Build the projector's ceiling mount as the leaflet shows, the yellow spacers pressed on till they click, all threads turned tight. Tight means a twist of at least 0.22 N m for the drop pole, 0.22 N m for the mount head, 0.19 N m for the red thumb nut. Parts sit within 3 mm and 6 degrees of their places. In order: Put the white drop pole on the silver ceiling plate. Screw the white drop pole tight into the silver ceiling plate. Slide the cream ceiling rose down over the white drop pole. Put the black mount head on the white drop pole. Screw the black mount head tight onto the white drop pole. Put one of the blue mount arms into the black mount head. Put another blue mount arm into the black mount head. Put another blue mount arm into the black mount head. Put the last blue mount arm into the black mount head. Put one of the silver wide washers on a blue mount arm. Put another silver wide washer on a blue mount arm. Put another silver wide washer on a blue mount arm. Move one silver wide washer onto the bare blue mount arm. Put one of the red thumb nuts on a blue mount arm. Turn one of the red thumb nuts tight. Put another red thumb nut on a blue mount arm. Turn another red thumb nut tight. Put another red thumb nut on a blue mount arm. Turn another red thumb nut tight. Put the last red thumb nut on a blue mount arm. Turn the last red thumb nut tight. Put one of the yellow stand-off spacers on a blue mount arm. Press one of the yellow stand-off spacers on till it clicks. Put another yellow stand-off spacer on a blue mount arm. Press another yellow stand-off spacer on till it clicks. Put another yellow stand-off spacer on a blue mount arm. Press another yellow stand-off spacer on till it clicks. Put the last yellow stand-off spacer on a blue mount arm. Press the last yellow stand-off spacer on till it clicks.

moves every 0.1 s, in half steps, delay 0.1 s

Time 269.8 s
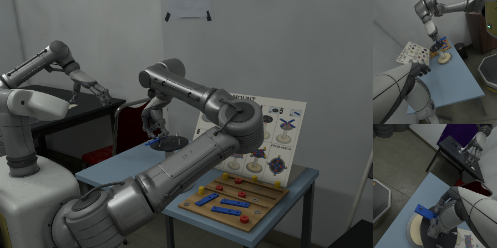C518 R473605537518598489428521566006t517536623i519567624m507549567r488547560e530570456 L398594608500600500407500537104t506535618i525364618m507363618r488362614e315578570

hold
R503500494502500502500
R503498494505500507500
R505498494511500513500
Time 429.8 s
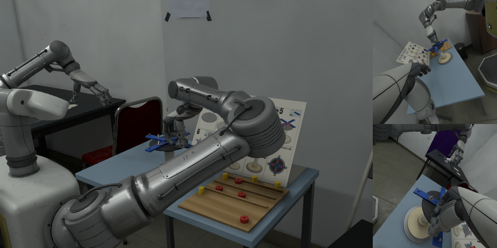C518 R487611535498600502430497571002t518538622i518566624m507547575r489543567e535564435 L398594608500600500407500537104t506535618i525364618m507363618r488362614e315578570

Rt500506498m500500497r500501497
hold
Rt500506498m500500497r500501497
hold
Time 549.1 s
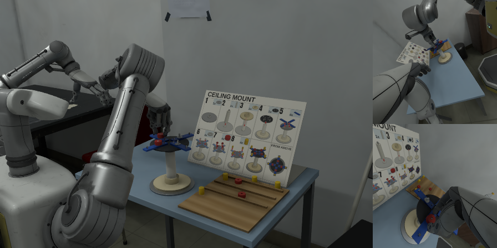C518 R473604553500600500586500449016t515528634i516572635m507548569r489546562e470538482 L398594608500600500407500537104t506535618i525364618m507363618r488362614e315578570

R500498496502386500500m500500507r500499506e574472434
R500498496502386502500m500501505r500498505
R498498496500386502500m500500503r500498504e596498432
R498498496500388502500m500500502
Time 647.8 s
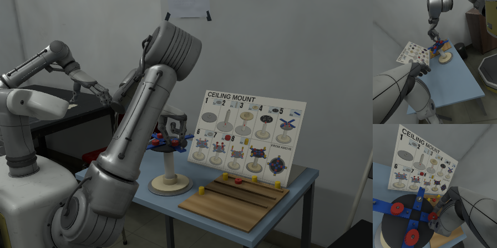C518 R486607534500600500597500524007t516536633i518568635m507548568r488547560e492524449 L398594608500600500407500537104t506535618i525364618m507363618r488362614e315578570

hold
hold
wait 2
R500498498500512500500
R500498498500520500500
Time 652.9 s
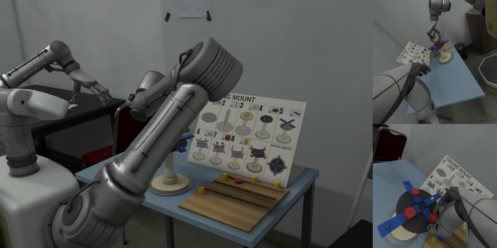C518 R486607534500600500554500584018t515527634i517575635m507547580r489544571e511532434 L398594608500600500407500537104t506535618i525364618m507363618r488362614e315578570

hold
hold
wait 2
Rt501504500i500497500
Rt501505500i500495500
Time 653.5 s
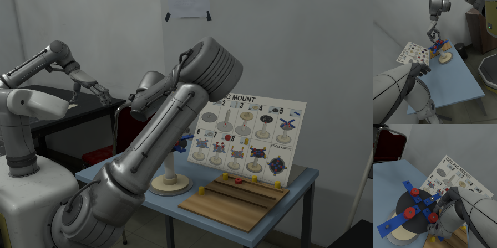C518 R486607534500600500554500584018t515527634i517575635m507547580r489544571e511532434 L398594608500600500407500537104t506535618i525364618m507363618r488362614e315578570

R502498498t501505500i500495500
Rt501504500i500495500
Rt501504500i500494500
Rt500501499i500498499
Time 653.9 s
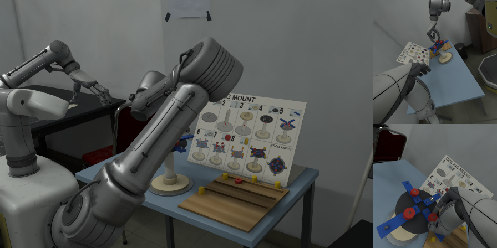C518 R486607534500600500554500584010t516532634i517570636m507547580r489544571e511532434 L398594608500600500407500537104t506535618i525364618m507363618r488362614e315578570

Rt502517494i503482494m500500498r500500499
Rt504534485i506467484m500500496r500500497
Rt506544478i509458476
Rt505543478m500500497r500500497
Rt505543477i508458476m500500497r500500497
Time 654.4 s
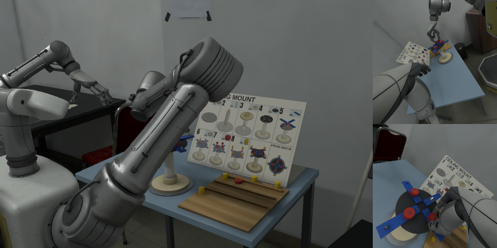C518 R486607534500600500554500584006t516535634i517567635m507547577r489544568e512532434 L398594608500600500407500537104t506535618i525364618m507363618r488362614e315578570

Rt506542477m500500497r500500497
Rt505542478i509458476m500500497r500501497
R500498498t505542478m500500497r500501497
Rt505541478m500500497r500501497
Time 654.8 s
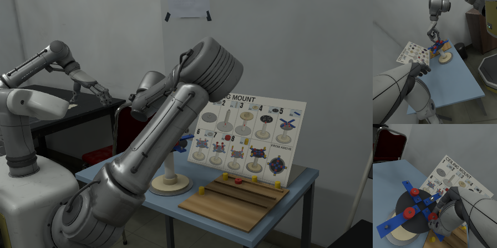C518 R486607534500600500554500584006t516536633i517568635m507547573r489544564e512532434 L398594608500600500407500537104t506535618i525364618m507363618r488362614e315578570

Rt505542478m500500497r500501497
Rt505542478m500500497
Rt505542478m500501498r500501499
Rt505542478m500501498r500501499
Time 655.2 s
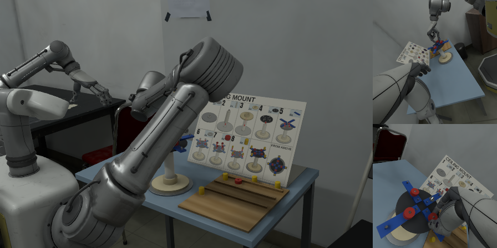C518 R486607534500600500554500584006t516535633i517568635m507548569r489546561e512532434 L398594608500600500407500537104t506535618i525364618m507363618r488362614e315578570

Rt505542478
Rt505542478
Rt505542478
R500498498500504500500t505542478
R500498498500512500500t505542478
R500498498500520500500t505542478
R500498498500528500500t505542478e472484520
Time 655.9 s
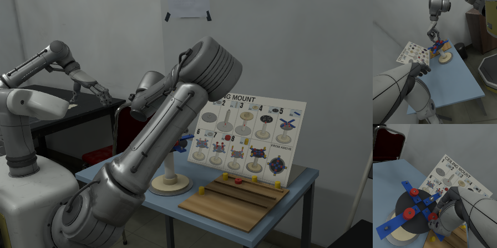C518 R486607534500600500557500582006t516535634i517568635m507548568r489546560e511532435 L398594608500600500407500537104t506535618i525364618m507363618r488362614e315578570

R500498498500530500500t505542478
R500498498500526500500t505542478
R500498498500518500500t505542478
Rt505543477
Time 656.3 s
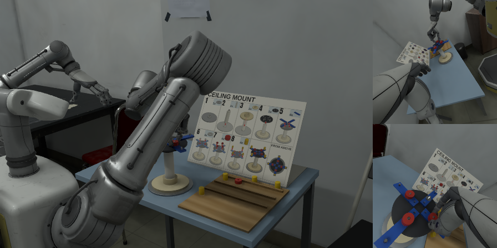C518 R486607534499600500571500571007t516535634i518567635m507548568r489546560e506529438 L398594608500600500407500537104t506535618i525364618m507363618r488362614e315578570

R498498498500506500500t505543477
Rt505543477
Rt505543477
Rt505543477
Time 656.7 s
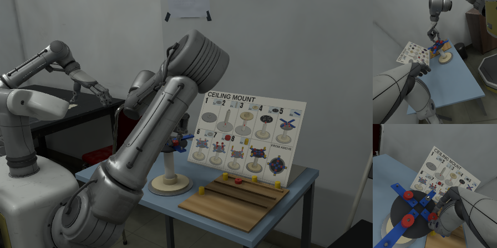C518 R486607534499600500573500568007t516535634i518567635m507548568r489546560e505529438 L398594608500600500407500537104t506535618i525364618m507363618r488362614e315578570

Rt505543477
Rt505543477
Rt505543477
R500498496500508500500t505543477
R500498496500516500500t505543477
R498498498500522500500t505543477
R498498498500524500500t506543477
R498498496500520500500t506543477
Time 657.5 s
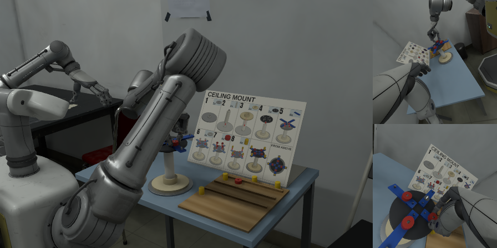C518 R486607534499600500578500563007t516535634i518567635m507548568r489546560e503528440 L398594608500600500407500537104t506535618i525364618m507363618r488362614e315578570

R500498496500512500500t506543477
Rt506543477
Rt506543477
Rt506543477
Rt506543477
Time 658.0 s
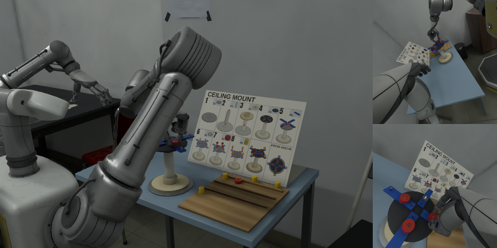C518 R486607534499600500582500557007t516535634i518567635m507548568r489546560e502527441 L398594608500600500407500537104t506535618i525364618m507363618r488362614e315578570

Rt506543477
Rt506543477
Rt506543477
R500498496500510500500t506543477
R498498496500518500500t506543477
R498498498500524500500t506543477
R498498498500526500500t507543477
R500498496500520498500t507543477e474490520
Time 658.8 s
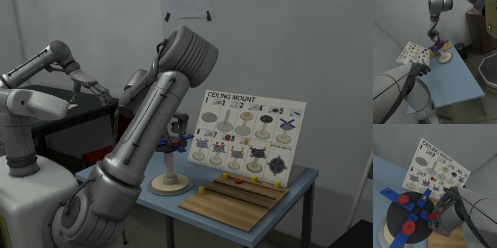C518 R486607534499600500587501549007t516535634i518567635m507548568r489546560e500526443 L398594608500600500407500537104t506535618i525364618m507363618r488362614e315578570

R500498496500512498500t507543477
Rt507543477
Rt507543477
R500498496t507543477
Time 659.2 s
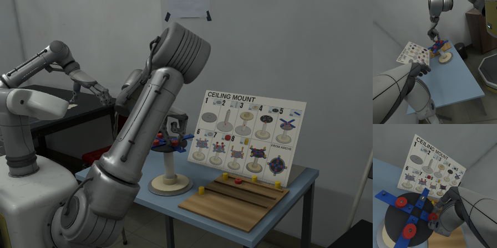C518 R486607534500600501590500543007t516534634i519567635m507548568r489546560e497525445 L398594608500600500407500537104t506535618i525364618m507363618r488362614e315578570

Rt507543477
Rt507543477
Rt507543477
Rt508543477
R500498496500508500500t508543477
R500498496500518500500t508543477
R500498496500524500500t508543477
R500498496500526500500t508543477
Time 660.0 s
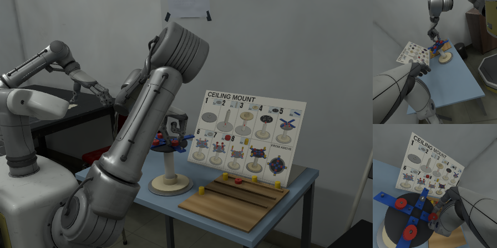C518 R486607534500600501593500537006t516536633i518567635m507548568r489546560e496525445 L398594608500600500407500537104t506535618i525364618m507363618r488362614e315578570

R500498496500520500500t507540478
R501498494t507540479
Rt507540479
Rt507540479
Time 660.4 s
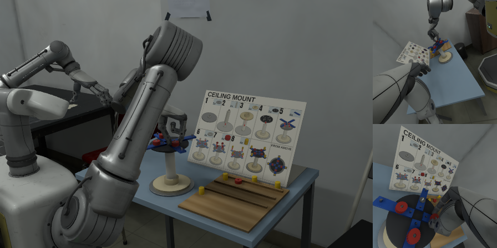C518 R486607535500600501596500527004t516537633i517567635m507548568r489546560e493524448 L398594608500600500407500537104t506535618i525364618m507363618r488362614e315578570

Rt507540479
Rt507540479
Rt507539479
Rt507539479
Rt507539479
R501496494t503521492i503477491
Rt500501500i500499500
Rt500499500i501501500
hold
Ri500500499
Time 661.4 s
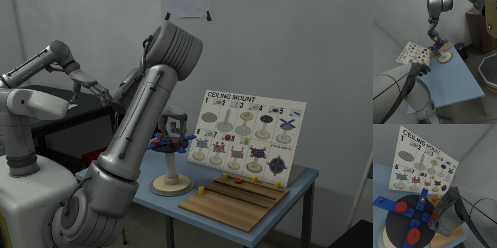C518 R486607534500600501596500527008t516535634i517569635m507548568r489546560e493524448 L398594608500600500407500537104t506535618i525364618m507363618r488362614e315578570

R500496496t500500499
Rt500496500i500504500m500500501r500500501
Rt498491500i499507500m500499506r500498505
Ri499507501m500498508r500497507
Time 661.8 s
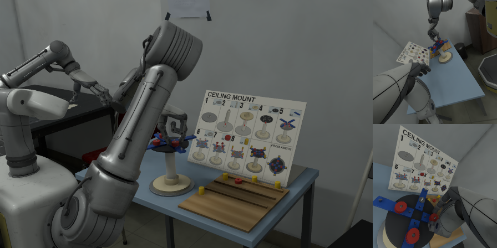C518 R486607534500600500596500526012t516532633i517572635m507548568r489546561e493524448 L398594608500600500407500537104t506535618i525364618m507363618r488362614e315578570

Rt499496501i499503501m499499508r500498507
Ri500499500m499500506r500499506
Ri500497500m500500502
Rt500501500m500500502
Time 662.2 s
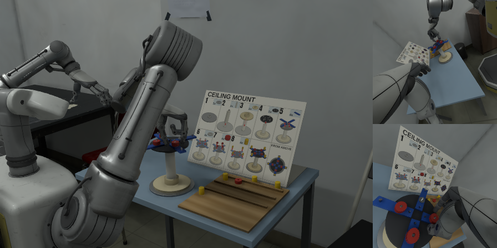C518 R486607534500600500596500526019t515526634i516577635m507546578r489543570e493524448 L398594608500600500407500537104t506535618i525364618m507363618r488362614e315578570

R500490496m500501502r500500501
R500472496
R500458498
R500456498
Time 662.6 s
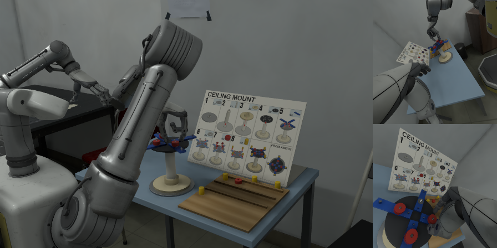C518 R486603534500600501596500527019t515527634i516575636m507547580r489543571e493523447 L398594608500600500407500537104t506535618i525364618m507363618r488362614e315578570

R500468496
R500484498
hold
hold
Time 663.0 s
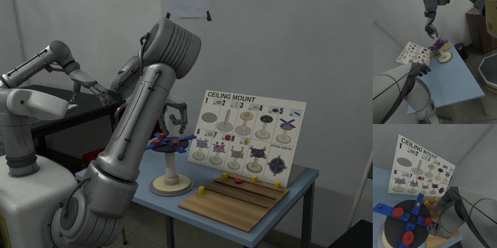C518 R486598534500600500596500527019t515527634i516575636m507547580r489543571e492522445 L398594608500600500407500537104t506535618i525364618m507363618r488362614e315578570

R500498496
Rt500503500i500503500m500500501
Rt503516500i500524499m499502519r500499507
Rt508543492i504553490m497529548r498509536
Rt513564475i509566475m496585547r495553557
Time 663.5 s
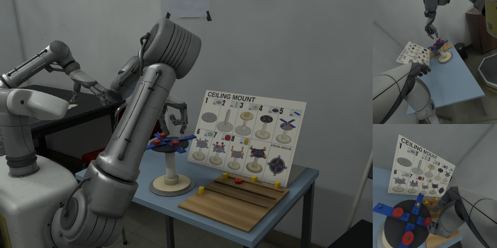C518 R486598534500600500596500527017t515532634i516583636m507547586r489543573e492522445 L398594608500600500407500537104t506535618i525364618m507363618r488362614e315578570

Rt512558468i509546476m499605512r492601532
Rt507532478i508521484m501583478r493596496
Ri504508493r498553479
Rt500501499i501500501m501510491
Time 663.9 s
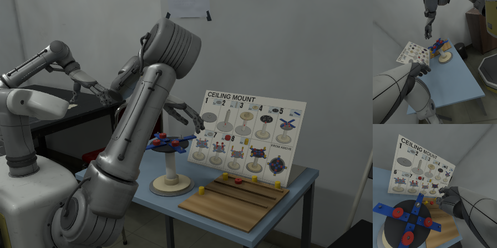C518 R486598534500600500596500527036t529599607i526649611m504654621r481637622e492522445 L398594608500600500407500537104t506535618i525364618m507363618r488362614e315578570

Rt499495501i494476519m500478515r501493505
Rt497481499i490441530m499426522r503451519
Rt495462489i492417521m501394487r506406498
Rt494456483i498432505m502418454r507411457
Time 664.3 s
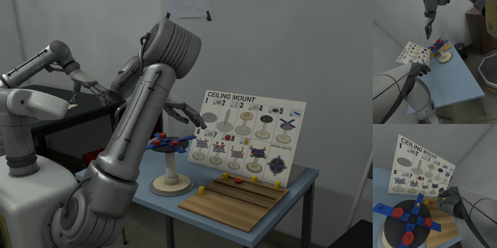C518 R486598534500600500596500527016t528595605i521623630m504630632r482632623e492522445 L398594608500600500407500537104t506535618i525364618m507363618r488362614e315578570

Ri502458497m503463450r505450448
Rt499488488i501481496r502488468
Rt500496496
Rt500497498i500496499r500500494
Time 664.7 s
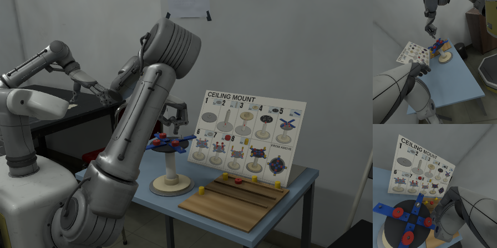C518 R486598534500600500596500527000t523551589i519555636m506547582r489543578e492522445 L398594608500600500407500537104t506535618i525364618m507363618r488362614e315578570

R510496497r500501495
R530494501500498500500
R558494503500496500500r500500499e527512492
R588500506500492500500e543520488
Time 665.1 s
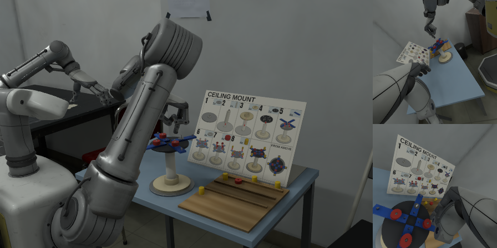C518 R489597534500600500596500527000t523548587i519552635m506547580r489544572e493523444 L398594608500600500407500537104t506535618i525364618m507363618r488362614e315578570

R606516507500490500500e557532487
R614540508502486500500e567544490
R610562510502484500500
R602580509502484500500
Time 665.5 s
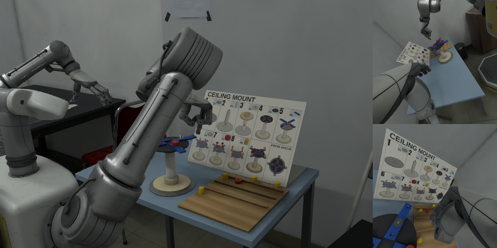C518 R509601536499600500594501534000t523548587i519552634m506547580r489543572e504529441 L398594608500600500407500537104t506535618i525364618m507363618r488362614e315578570

R590594506502484498500
R582602505502484498500e560562507
R572602504502484500500e551560511
R564598504502488500500e545560514
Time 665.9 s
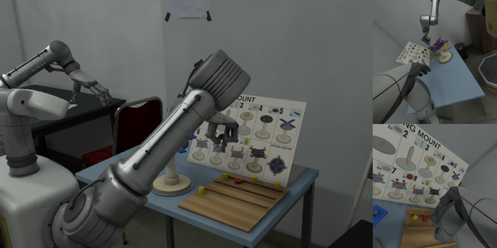C518 R528619538499600500590501544000t523548587i519552634m506547580r489543572e518541441 L398594608500600500407500537104t506535618i525364618m507363618r488362614e315578570

R550584502502492498500e537554513
R530564501502496498500e525542514
R514538499
R504516498502498500500
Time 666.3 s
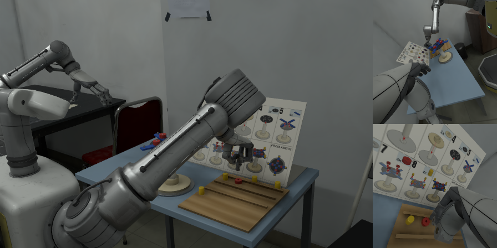C518 R539637539500600500587500550000t523548587i519552634m506547580r489543572e525551443 L398594608500600500407500537104t506535618i525364618m507363618r488362614e315578570

hold
hold
hold
hold
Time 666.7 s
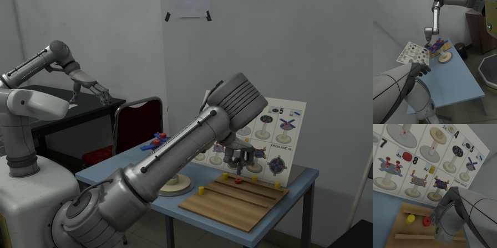C518 R540639540500600500586500551000t523548587i519552634m506547580r489543572e526552443 L398594608500600500407500537104t506535618i525364618m507363618r488362614e315578570

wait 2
R500508498
R500518498
R500522496
R500520496
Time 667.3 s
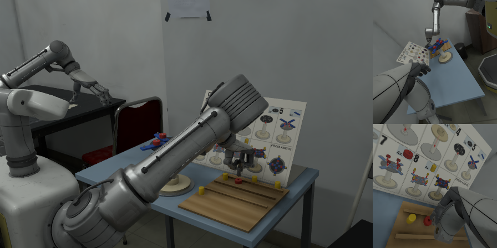C518 R540642540500600500586500551000t523548587i519552634m506547580r489543572e526553444 L398594608500600500407500537104t506535618i525364618m507363618r488362614e315578570

R498514498
R498510498
R500508498
R500508498
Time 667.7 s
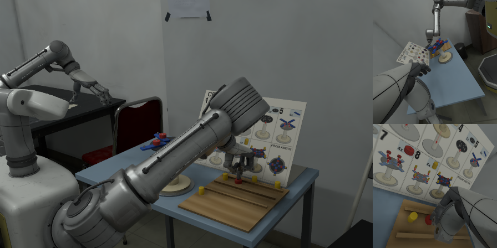C518 R540644540500600501586500551000t523548587i519551634m506547580r489543572e527555444 L398594608500600500407500537104t506535618i525364618m507363618r488362614e315578570

Ri500501500
hold
Ri500501500
Ri499503501
Ri499504502
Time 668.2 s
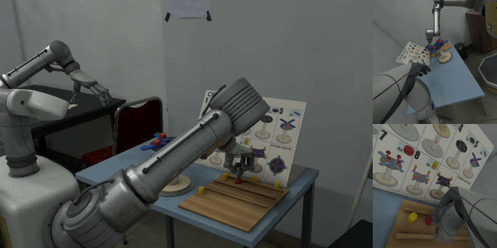C518 R540644540500600501586500551000t523548587i519551634m506547580r489543572e527555444 L398594608500600500407500537104t506535618i525364618m507363618r488362614e315578570

hold
Ri500501500
R498504496
R499500494i500503501
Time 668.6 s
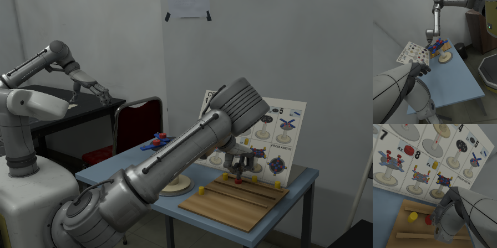C518 R540644540500600501586500551000t522548587i519550634m506547580r489543572e527555444 L398594608500600500407500537104t506535618i525364618m507363618r488362614e315578570

R497500492i500502501
Ri499503501
R499504492
R501508494
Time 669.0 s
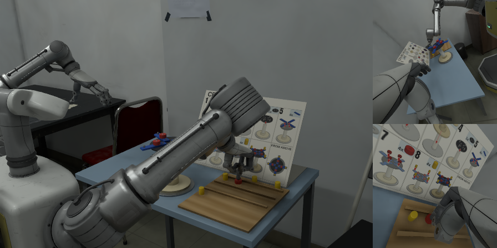C518 R539644539500600501586500551000t522548587i519552635m506547580r489543572e527555444 L398594608500600500407500537104t506535618i525364618m507363618r488362614e315578570

hold
hold
R497510492
R493510487
R489510483
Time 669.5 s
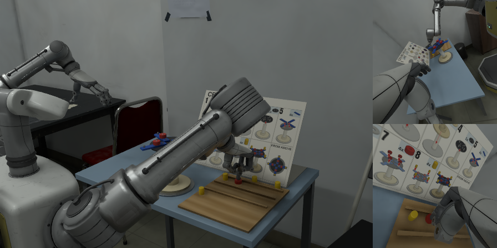C518 R539644539500600501586499551000t522548587i518553635m506547580r489543572e528555443 L398594608500600500407500537104t506535618i525364618m507363618r488362614e315578570

R491508483e498496502
R495508488i500499500
hold
R500498496i500497499
